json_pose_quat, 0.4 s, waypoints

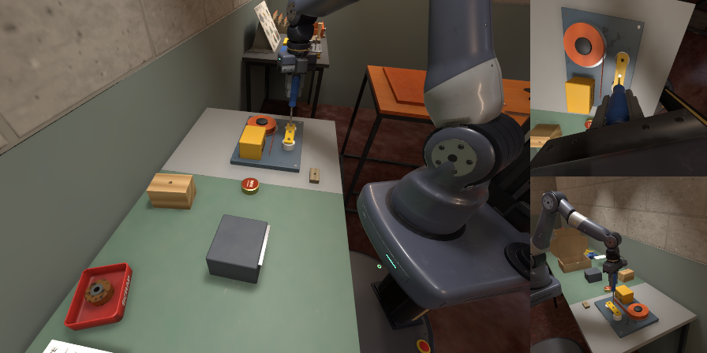R 253 -458 209, 0 1 -100, -99 -11 0, 27. Base. Camera 485 276 534, -15 -72 -68, -98 17 3
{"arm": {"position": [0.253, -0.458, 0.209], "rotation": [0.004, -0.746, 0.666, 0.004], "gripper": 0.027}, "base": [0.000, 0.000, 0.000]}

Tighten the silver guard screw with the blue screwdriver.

{"arm": {"position": [0.249, -0.460, 0.206], "rotation": [0.004, -0.755, 0.655, 0.006], "gripper": 0.000}}
